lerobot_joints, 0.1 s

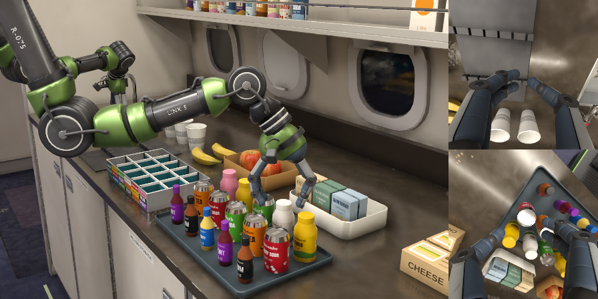R joints 40 13 96 -12 -70 -163, 470 -576 171, 0 0 -100, -54 84 0, 58, tips 0 -38 145, 12 37 146, -12 37 146. L joints 9 27 68 -38 -82 -107, 636 373 127, 0 0 -100, 16 99 0, 12, tips 0 15 145, 12 -14 147, -12 -14 146. Torso joints 836. Base. Camera -192 -1174 579, 62 72 -32, 76 -65 -1
{"right_j1.pos": 40.2, "right_j2.pos": 12.9, "right_j3.pos": 95.9, "right_j4.pos": -11.7, "right_j5.pos": -70.4, "right_j6.pos": -162.7, "right_grip.pos": 46, "right_thumb_x.pos": 0.0, "right_thumb_y.pos": -38.2, "right_thumb_z.pos": 145.1, "right_index_x.pos": 11.5, "right_index_y.pos": 37.0, "right_index_z.pos": 146.4, "right_middle_x.pos": -11.5, "right_middle_y.pos": 37.0, "right_middle_z.pos": 146.4, "left_j1.pos": 8.6, "left_j2.pos": 27.1, "left_j3.pos": 67.6, "left_j4.pos": -38.2, "left_j5.pos": -82.2, "left_j6.pos": -106.8, "left_grip.pos": 9, "left_thumb_x.pos": 0.0, "left_thumb_y.pos": 15.2, "left_thumb_z.pos": 145.1, "left_index_x.pos": 11.5, "left_index_y.pos": -13.9, "left_index_z.pos": 146.5, "left_middle_x.pos": -11.5, "left_middle_y.pos": -13.7, "left_middle_z.pos": 146.1, "t1.pos": 836.4, "forward.pos": 0.0, "left.pos": 0.0, "turn_left.pos": 0.0}

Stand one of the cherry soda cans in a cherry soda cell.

{"right_j1.pos": 39.9, "right_j2.pos": 11.3, "right_j3.pos": 96.7, "right_j4.pos": -9.7, "right_j5.pos": -69.1, "right_j6.pos": -165.7, "right_grip.pos": 46, "right_thumb_x.pos": 0.0, "right_thumb_y.pos": -38.5, "right_thumb_z.pos": 145.1, "right_index_x.pos": 11.5, "right_index_y.pos": 37.1, "right_index_z.pos": 146.4, "right_middle_x.pos": -11.5, "right_middle_y.pos": 37.1, "right_middle_z.pos": 146.4, "left_j1.pos": 8.6, "left_j2.pos": 27.1, "left_j3.pos": 67.6, "left_j4.pos": -38.2, "left_j5.pos": -82.2, "left_j6.pos": -106.8, "left_grip.pos": 10, "left_thumb_x.pos": 0.0, "left_thumb_y.pos": 14.8, "left_thumb_z.pos": 145.1, "left_index_x.pos": 11.5, "left_index_y.pos": -14.0, "left_index_z.pos": 146.5, "left_middle_x.pos": -11.5, "left_middle_y.pos": -13.8, "left_middle_z.pos": 146.1, "t1.pos": 836.4, "forward.pos": 0.0, "left.pos": -0.1, "turn_left.pos": 0.0}
